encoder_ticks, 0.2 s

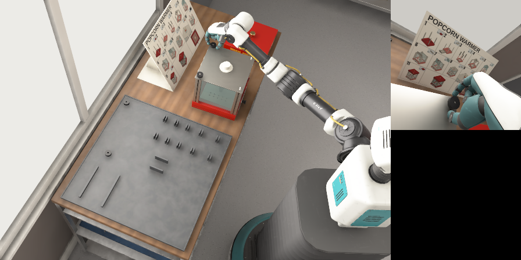R joints 49 57 56 34 -75 7, 469 -737 237, 1 -1 -100, 78 -63 2, 17, tips 12 26 125, 19 71 125, 7 45 70, -10 42 62, -22 41 56. Torso joints 342. Base. Camera 641 518 1583, -6 -51 -86, -100 -1 8
2603,2700,2684,2430,1192,2132,17,12,26,125,19,71,125,7,45,70,-10,42,62,-22,41,56,342,0,0,2048

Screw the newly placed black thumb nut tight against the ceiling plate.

2603,2700,2683,2430,1192,2132,7,-2,34,125,32,63,125,7,45,70,-10,42,62,-22,41,56,342,0,0,2048
